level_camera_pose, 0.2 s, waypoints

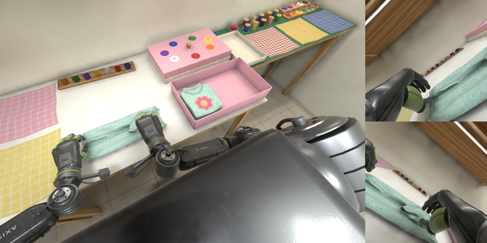R -153 509 268, -29 81 51, -39 -59 71, 20, tips 15 30 125, 21 65 126, 4 65 125, -12 65 122, -28 67 109. L -381 531 204, -26 77 58, 32 63 -71, 18, tips 15 -30 124, 21 -64 126, 4 -63 125, -13 -64 122, -27 -66 110. Base. Head -27 60. Camera 570, 0 87 50, 100 0 0
R462627317471581551461441571020t500500500i500500500m500500500r500500500l500500500 L405633301474577558532563429018t500500500i500500500m500500500r500500500l500500500 B500500500 E500500

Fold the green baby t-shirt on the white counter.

R462623317471585543454448572023t500498500i500501500m500501500r500501500l500501500 L405629299476581554532559426020t500501500i500499500m500499500r500498500l500498500
